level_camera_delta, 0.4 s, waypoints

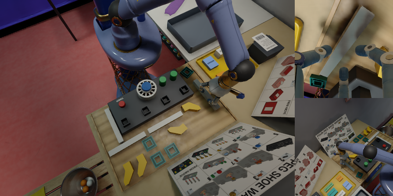R 265 666 302, -7 99 13, -88 0 -48, 46, tips 0 -31 146, 26 15 146, -26 15 146. Base. Camera 726, -6 92 40, 100 6 0

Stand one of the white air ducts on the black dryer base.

R500531499500500500501i500500500m499500500 B500500500
